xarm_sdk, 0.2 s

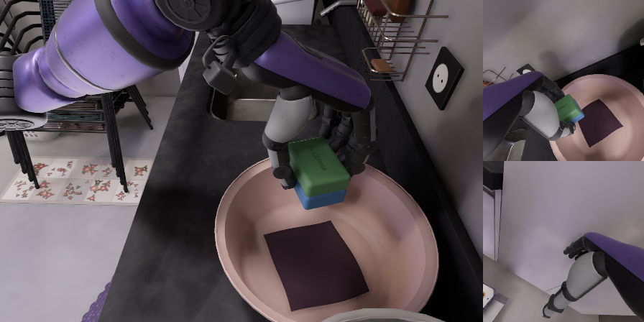R 390 -354 851, 0 0 -100, 100 0 0, 168, tips 26 -19 216, 37 182 218, 7 183 220, -22 184 213, -49 181 180. L 862 558 1106, 5 -7 -100, -97 -26 -3, 66, tips 27 -37 217, 37 -129 219, 7 -128 219, -22 -127 212, -48 -128 191. Camera 767 171 1508, -5 71 -70, 100 6 -1
right.set_servo_cartesian([390.2, -354.2, 851.0, -179.9, 0.1, 90.0])
right.set_gripper_position(850)
right.move_thumb(26.2, -18.5, 216.2)
right.move_index(36.9, 182.4, 218.3)
right.move_middle(7.2, 182.9, 219.7)
right.move_ring(-21.9, 183.9, 212.8)
right.move_little(-49.1, 180.8, 180.0)
left.set_servo_cartesian([862.1, 558.0, 1106.0, -178.3, -4.7, -75.3])
left.set_gripper_position(332)
left.move_thumb(27.0, -36.9, 217.2)
left.move_index(36.9, -128.9, 219.1)
left.move_middle(7.4, -128.2, 219.1)
left.move_ring(-22.2, -127.1, 212.2)
left.move_little(-48.5, -127.6, 191.3)

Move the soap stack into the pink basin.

right.set_servo_cartesian([390.1, -354.2, 850.8, -179.9, 0.0, 90.0])
right.move_thumb(26.1, -18.5, 216.2)
right.move_index(36.9, 182.3, 218.3)
right.move_middle(7.1, 182.9, 219.7)
right.move_ring(-22.0, 183.8, 212.8)
right.move_little(-49.1, 180.7, 180.1)
left.set_servo_cartesian([873.0, 512.2, 1098.0, -178.0, -5.4, -75.8])
left.set_gripper_position(258)
left.move_thumb(27.7, -69.9, 209.2)
left.move_index(36.4, -109.5, 215.5)
left.move_middle(7.7, -117.9, 216.5)
left.move_ring(-21.9, -124.2, 211.9)
left.move_little(-48.4, -127.4, 191.3)
